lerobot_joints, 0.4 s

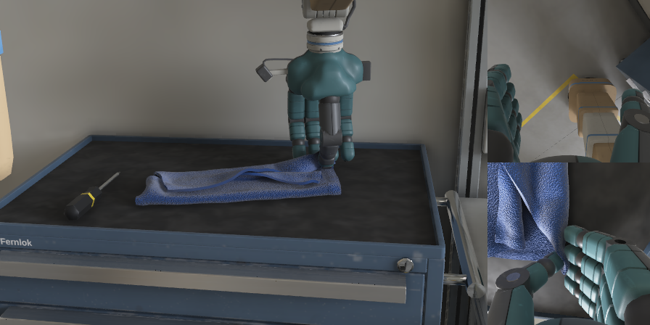R joints -3 71 54 75 -73 -6, 293 -801 38, 4 -4 -100, 87 -50 6, 0, tips 0 -19 181, 43 4 184, 14 4 184, -14 4 184, -43 4 184. L joints 49 13 57 15 -105 97, 651 242 98, 0 0 -100, 0 -100 0, 156, tips 0 97 180, 43 -93 183, 14 -93 183, -14 -93 183, -43 -93 183. Torso joints 728. Camera -586 -41 407, 79 -53 -32, -56 -82 -3
{"right_j1.pos": -3.1, "right_j2.pos": 70.6, "right_j3.pos": 53.6, "right_j4.pos": 75.4, "right_j5.pos": -72.6, "right_j6.pos": -6.1, "right_grip.pos": 0, "right_thumb_x.pos": 0.0, "right_thumb_y.pos": -19.3, "right_thumb_z.pos": 180.6, "right_index_x.pos": 42.7, "right_index_y.pos": 4.0, "right_index_z.pos": 183.8, "right_middle_x.pos": 14.2, "right_middle_y.pos": 4.1, "right_middle_z.pos": 183.8, "right_ring_x.pos": -14.2, "right_ring_y.pos": 4.1, "right_ring_z.pos": 183.8, "right_little_x.pos": -42.7, "right_little_y.pos": 4.0, "right_little_z.pos": 183.8, "left_j1.pos": 49.1, "left_j2.pos": 13.1, "left_j3.pos": 57.0, "left_j4.pos": 15.0, "left_j5.pos": -104.5, "left_j6.pos": 97.1, "left_grip.pos": 100, "left_thumb_x.pos": 0.0, "left_thumb_y.pos": 96.6, "left_thumb_z.pos": 180.2, "left_index_x.pos": 42.7, "left_index_y.pos": -93.4, "left_index_z.pos": 183.4, "left_middle_x.pos": 14.2, "left_middle_y.pos": -93.4, "left_middle_z.pos": 183.4, "left_ring_x.pos": -14.2, "left_ring_y.pos": -93.4, "left_ring_z.pos": 183.4, "left_little_x.pos": -42.7, "left_little_y.pos": -93.4, "left_little_z.pos": 183.4, "t1.pos": 728.5}

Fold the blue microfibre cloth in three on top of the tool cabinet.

{"right_j1.pos": -5.0, "right_j2.pos": 71.4, "right_j3.pos": 55.6, "right_j4.pos": 76.7, "right_j5.pos": -72.2, "right_j6.pos": -5.0, "right_grip.pos": 72, "right_thumb_x.pos": 0.0, "right_thumb_y.pos": -72.8, "right_thumb_z.pos": 180.8, "right_index_x.pos": 42.7, "right_index_y.pos": 68.0, "right_index_z.pos": 184.8, "right_middle_x.pos": 14.2, "right_middle_y.pos": 69.4, "right_middle_z.pos": 183.9, "right_ring_x.pos": -14.2, "right_ring_y.pos": 70.4, "right_ring_z.pos": 183.9, "right_little_x.pos": -42.7, "right_little_y.pos": 68.0, "right_little_z.pos": 184.8, "left_j1.pos": 49.2, "left_j2.pos": 13.1, "left_j3.pos": 56.8, "left_j4.pos": 15.0, "left_j5.pos": -104.5, "left_j6.pos": 97.1, "left_grip.pos": 100, "left_thumb_x.pos": 0.0, "left_thumb_y.pos": 96.6, "left_thumb_z.pos": 180.2, "left_index_x.pos": 42.7, "left_index_y.pos": -93.4, "left_index_z.pos": 183.4, "left_middle_x.pos": 14.2, "left_middle_y.pos": -93.4, "left_middle_z.pos": 183.4, "left_ring_x.pos": -14.2, "left_ring_y.pos": -93.4, "left_ring_z.pos": 183.4, "left_little_x.pos": -42.7, "left_little_y.pos": -93.4, "left_little_z.pos": 183.4, "t1.pos": 728.5}
